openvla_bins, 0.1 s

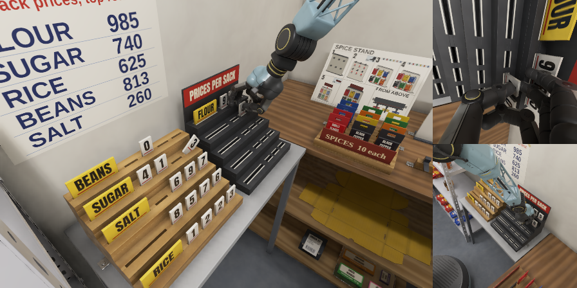R 112 -130 837, -37 52 77, -70 -70 14, 4, tips 0 8 164, 30 50 178, 0 34 178, -30 -25 119. Camera 1364, 1 -80 -61

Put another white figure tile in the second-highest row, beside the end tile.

128 122 121 128 128 128 14 128 128 128 128 128 128 128 128 128 128 128 128
